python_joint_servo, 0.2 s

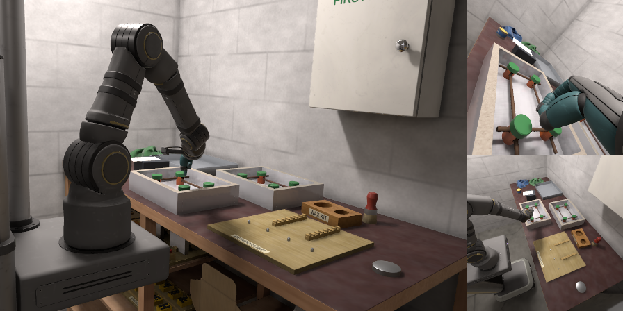R joints -17 15 5 124 -76 -31 55, 439 270 926, 12 32 -94, 56 76 33, 0, tips 25 44 70, 14 46 106, 5 37 68. Torso joints 511. Camera -231 -779 1199, 63 76 -17, 78 -63 6
arm.servo_j([-0.293, 0.260, 0.085, 2.161, -1.318, -0.541, 0.967])
arm.gripper.move(0.000)
arm.move_thumb(0.025, 0.044, 0.070)
arm.move_index(0.014, 0.046, 0.106)
arm.move_middle(0.005, 0.037, 0.068)
torso.move(0.511)

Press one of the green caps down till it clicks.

arm.move_thumb(0.019, 0.037, 0.068)
arm.move_index(0.014, 0.043, 0.105)
arm.move_middle(0.005, 0.036, 0.063)
